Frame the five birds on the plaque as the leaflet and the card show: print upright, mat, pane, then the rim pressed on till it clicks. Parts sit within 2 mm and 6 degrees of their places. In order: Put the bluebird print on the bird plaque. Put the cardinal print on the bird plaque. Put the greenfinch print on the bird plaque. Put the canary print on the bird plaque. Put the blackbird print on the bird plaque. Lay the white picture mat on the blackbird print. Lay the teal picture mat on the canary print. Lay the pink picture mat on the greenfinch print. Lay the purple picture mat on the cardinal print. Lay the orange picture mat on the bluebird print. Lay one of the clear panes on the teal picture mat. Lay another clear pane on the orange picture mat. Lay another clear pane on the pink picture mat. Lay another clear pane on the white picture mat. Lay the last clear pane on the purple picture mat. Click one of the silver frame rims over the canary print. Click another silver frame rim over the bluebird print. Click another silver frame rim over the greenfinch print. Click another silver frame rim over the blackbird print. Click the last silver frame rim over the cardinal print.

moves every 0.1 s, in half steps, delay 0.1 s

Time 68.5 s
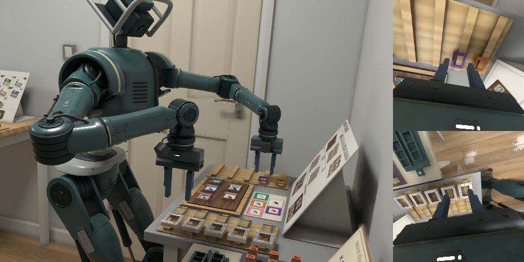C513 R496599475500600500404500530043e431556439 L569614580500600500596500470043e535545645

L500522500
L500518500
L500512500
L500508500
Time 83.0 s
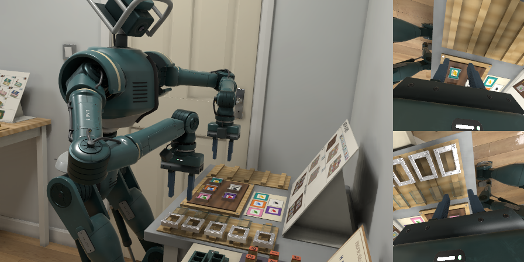C513 R497609501500600500404500530043e447568447 L530604583499600500596501471043e531539658

L528486598502500500500
L528488598
L526490592
L521494575
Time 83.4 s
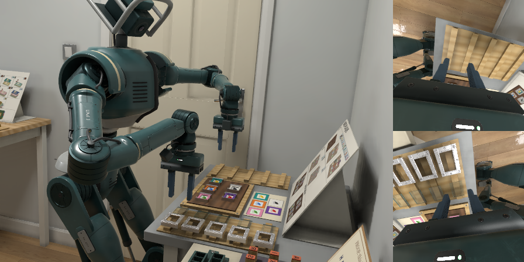C513 R497609501500600500404500530043e447568447 L536601604499600500596501471043e518537677

L515498551502500500500
L508500526
L503500510
hold
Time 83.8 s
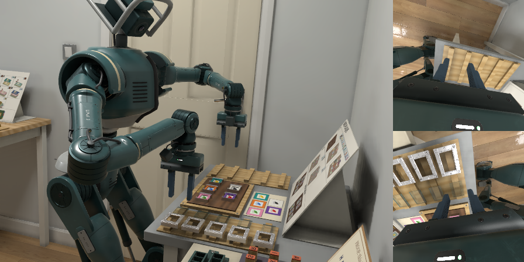C513 R497609501500600500404500530043e447568447 L539600616499600500596501471043e509537684

hold
R504514502500502498500
R508528501
R506536502502502500500
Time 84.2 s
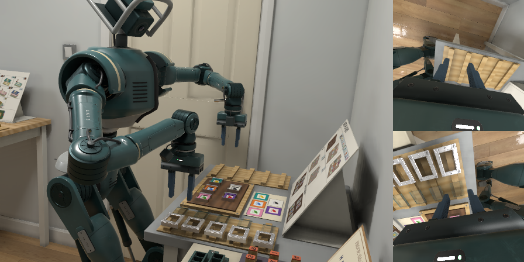C513 R498610501500600500405500530043e447569447 L539600616499600500596501471043e509537684

R504536502
R502530500
R500522500
R500512500
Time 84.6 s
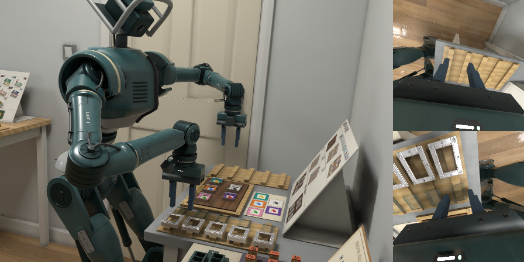C513 R499618501500600501405500531043e446571448 L539600616499600500596501471043e509537684

R500506500
hold
R500502500
R500502500500500500485
